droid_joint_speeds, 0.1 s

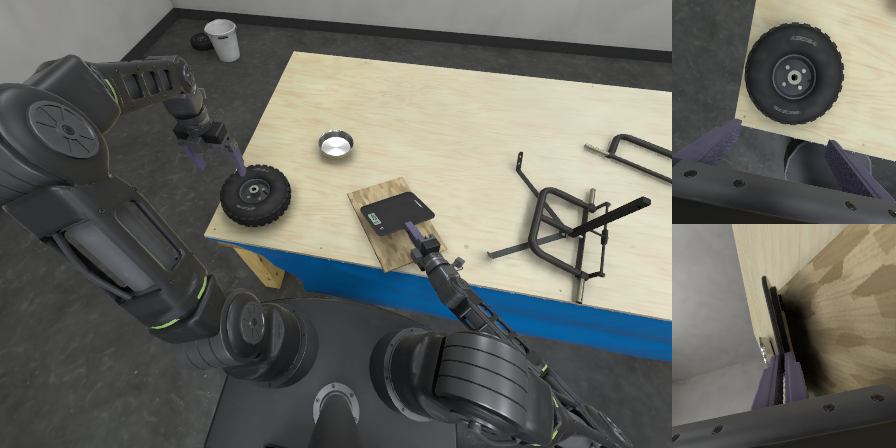R joints 106 97 50 133 -20 -17 -28, 488 -156 76, 86 41 -31, -27 -16 -95, 6. L joints 16 14 -5 97 -20 63 -13, 468 413 281, 0 0 -100, 0 -100 0, 110. Torso joints 516. Camera 36 11 846, 48 8 -87, 17 -98 0

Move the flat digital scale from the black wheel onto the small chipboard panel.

[0.00, 0.00, 0.00, 0.00, 0.00, 0.00, 0.00, 0.81, 0.00, 0.00, 0.00, 0.00, 0.00, 0.00, 0.00, 0.00, 0.000]
